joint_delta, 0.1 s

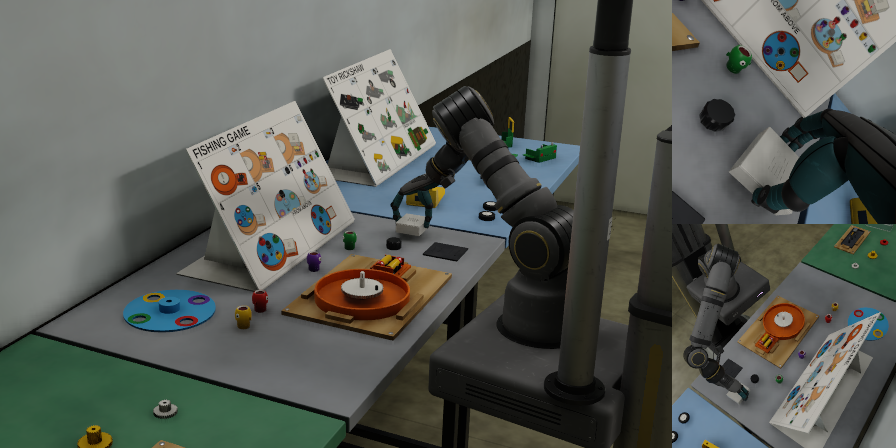R joints 8 45 -50 92 81 60 -100, 479 -286 36, 0 -1 -100, 99 16 0, 49, tips 13 8 104, 20 70 105, 5 70 105. Torso joints 440. Base. Camera -455 1361 761, 53 -77 -36, -82 -57 0

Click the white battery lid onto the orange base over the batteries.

R418409452569443490538485t502527495i499484498m500486497 T499
